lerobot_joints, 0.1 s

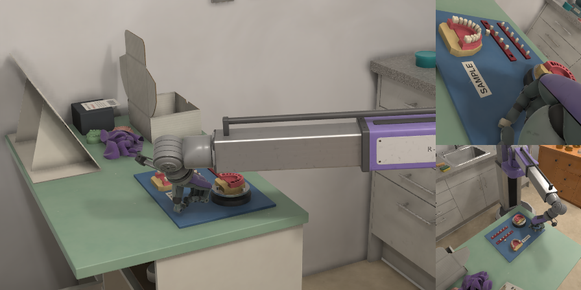R joints 10 87 293 -35 -100 121, 770 -251 15, 11 -9 -99, -66 -76 0, 0, tips 17 36 104, 20 56 104, 7 34 78, -8 30 71, -17 31 64. Torso joints 599. Base. Camera 889 1336 812, -12 -92 -37, -99 14 -2
{"j1.pos": 10.4, "j2.pos": 87.3, "j3.pos": 293.0, "j4.pos": -35.5, "j5.pos": -99.7, "j6.pos": 121.0, "grip.pos": 0, "thumb_x.pos": 17.4, "thumb_y.pos": 36.4, "thumb_z.pos": 103.8, "index_x.pos": 19.6, "index_y.pos": 56.5, "index_z.pos": 103.6, "middle_x.pos": 6.7, "middle_y.pos": 33.8, "middle_z.pos": 78.2, "ring_x.pos": -7.9, "ring_y.pos": 29.6, "ring_z.pos": 71.4, "little_x.pos": -17.4, "little_y.pos": 30.8, "little_z.pos": 63.8, "t1.pos": 599.4, "forward.pos": 0.0, "left.pos": 0.0, "turn_left.pos": 0.0}

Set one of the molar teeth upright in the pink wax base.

{"j1.pos": 10.3, "j2.pos": 87.4, "j3.pos": 292.5, "j4.pos": -36.0, "j5.pos": -99.8, "j6.pos": 119.8, "grip.pos": 0, "thumb_x.pos": 17.4, "thumb_y.pos": 37.4, "thumb_z.pos": 102.8, "index_x.pos": 19.4, "index_y.pos": 53.8, "index_z.pos": 102.8, "middle_x.pos": 6.6, "middle_y.pos": 33.7, "middle_z.pos": 78.0, "ring_x.pos": -8.1, "ring_y.pos": 29.4, "ring_z.pos": 70.1, "little_x.pos": -16.8, "little_y.pos": 31.0, "little_z.pos": 64.3, "t1.pos": 599.4, "forward.pos": -0.2, "left.pos": 0.1, "turn_left.pos": 0.0}
